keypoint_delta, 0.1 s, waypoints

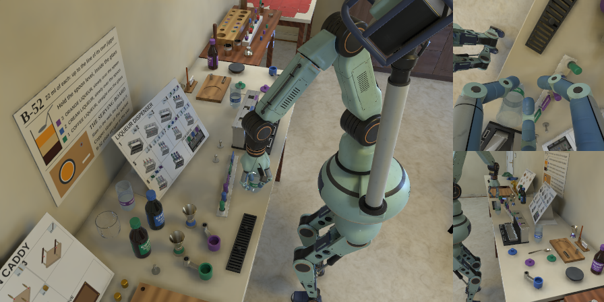R 94 947 860, 0 100 2, -96 0 28, 30, tips 0 -23 146, 20 11 147, -20 11 146. Base. Camera 1094, 0 68 73, 100 0 0

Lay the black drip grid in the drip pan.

R488542423499501497490498500t500500500i500500500m499500500 B501499500
